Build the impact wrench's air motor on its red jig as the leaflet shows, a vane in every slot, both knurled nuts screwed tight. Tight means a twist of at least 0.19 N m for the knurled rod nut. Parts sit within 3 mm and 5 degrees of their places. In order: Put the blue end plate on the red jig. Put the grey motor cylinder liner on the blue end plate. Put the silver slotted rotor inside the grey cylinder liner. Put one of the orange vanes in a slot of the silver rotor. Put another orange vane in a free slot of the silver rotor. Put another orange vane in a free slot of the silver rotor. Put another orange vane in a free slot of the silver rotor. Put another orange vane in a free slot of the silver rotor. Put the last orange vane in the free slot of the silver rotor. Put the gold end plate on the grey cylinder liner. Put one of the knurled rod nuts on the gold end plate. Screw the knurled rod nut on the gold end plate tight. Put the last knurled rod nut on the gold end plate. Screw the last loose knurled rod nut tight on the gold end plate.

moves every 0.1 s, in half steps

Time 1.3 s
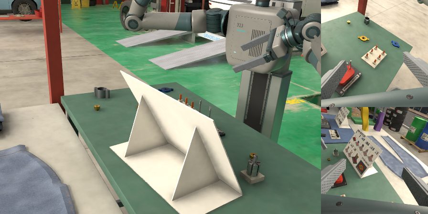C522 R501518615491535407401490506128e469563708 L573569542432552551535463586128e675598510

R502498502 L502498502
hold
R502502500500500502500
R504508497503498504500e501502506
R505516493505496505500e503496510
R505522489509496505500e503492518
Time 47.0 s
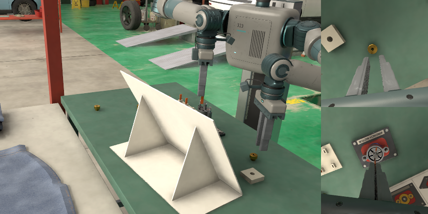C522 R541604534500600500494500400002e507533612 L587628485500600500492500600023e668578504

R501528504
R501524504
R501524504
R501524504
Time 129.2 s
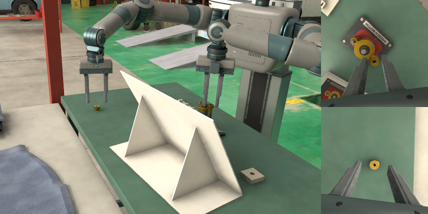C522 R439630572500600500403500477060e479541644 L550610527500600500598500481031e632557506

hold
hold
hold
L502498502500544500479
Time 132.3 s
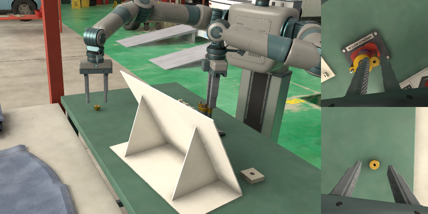C522 R439630572500600500403500477060e479541644 L550610527501600500507500400025e631557506

L502498502500558500500
hold
hold
hold
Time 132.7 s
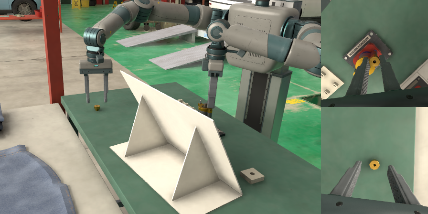C522 R439630572500600500403500477060e479541644 L550610527501600500488500401024e631557506

hold
L502496500500478500515
L502496500500454500507
L502494502500424500500
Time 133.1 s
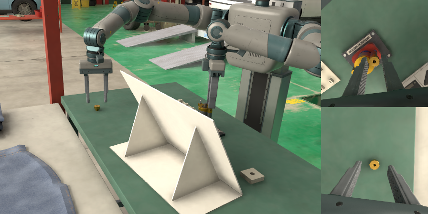C522 R439630572500600500403500477060e479541644 L550610527501600500503500400031e631557506

L502496502500404500500
L502496502500392500500
L502498502500388500500
L500498502500388500500e498496500
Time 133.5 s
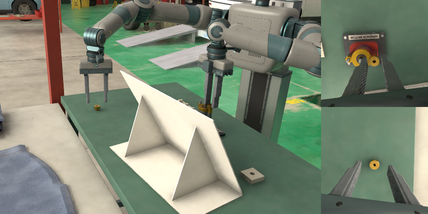C522 R439630572500600500403500477060e479541644 L550610527501600500561500421031e631557506

L500500502500390500500
L500500502500402500500
L502500502500420500500
L502500502500450500500
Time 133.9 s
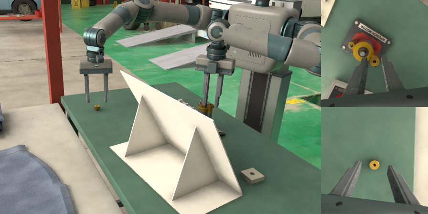C522 R439630572500600500403500477060e479541645 L550610527501600501592500460031e631557506

L502498502500474500500
hold
hold
hold
